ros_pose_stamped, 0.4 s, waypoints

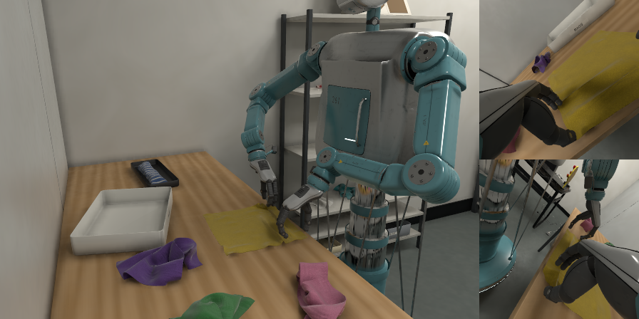R 310 -154 32, 0 0 -100, 8 100 0, 48, tips 16 17 124, 21 79 125, 4 81 125. L 340 81 31, 0 0 -100, -100 0 0, 57, tips 15 -10 124, 21 -82 125, 4 -83 126. Base. Camera 849 914 532, -36 -89 -29, -92 38 -2
right_pose: {position: {x: 0.3105, y: -0.1538, z: 0.0320}, orientation: {x: 0.038, y: 0.999, z: -0.001, w: 0.001}}
right_gripper: {position: 0.0482}
right_thumb: {thumb_x: 0.0156, thumb_y: 0.0166, thumb_z: 0.1239}
right_index: {index_x: 0.0212, index_y: 0.0792, index_z: 0.1251}
right_middle: {middle_x: 0.0041, middle_y: 0.0805, middle_z: 0.1251}
left_pose: {position: {x: 0.3403, y: 0.0806, z: 0.0309}, orientation: {x: 0.707, y: -0.707, z: 0.001, w: 0.001}}
left_gripper: {position: 0.0572}
left_thumb: {thumb_x: 0.0152, thumb_y: -0.0104, thumb_z: 0.1243}
left_index: {index_x: 0.0207, index_y: -0.0823, index_z: 0.1251}
left_middle: {middle_x: 0.0041, middle_y: -0.0828, middle_z: 0.1255}
base: {forward: 0.0000, left: 0.0000, turn_left: 0.000}

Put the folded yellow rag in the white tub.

right_pose: {position: {x: 0.3173, y: -0.1544, z: 0.0587}, orientation: {x: 0.136, y: 0.991, z: -0.002, w: 0.001}}
right_gripper: {position: 0.0360}
right_thumb: {thumb_x: 0.0158, thumb_y: 0.0225, thumb_z: 0.1234}
right_index: {index_x: 0.0212, index_y: 0.0738, index_z: 0.1247}
right_middle: {middle_x: 0.0041, middle_y: 0.0756, middle_z: 0.1247}
left_pose: {position: {x: 0.3452, y: 0.0801, z: 0.0575}, orientation: {x: 0.707, y: -0.707, z: -0.001, w: 0.003}}
left_gripper: {position: 0.0479}
left_thumb: {thumb_x: 0.0153, thumb_y: -0.0191, thumb_z: 0.1239}
left_index: {index_x: 0.0206, index_y: -0.0764, index_z: 0.1251}
left_middle: {middle_x: 0.0041, middle_y: -0.0791, middle_z: 0.1252}
base: {forward: 0.0002, left: -0.0006, turn_left: 0.000}
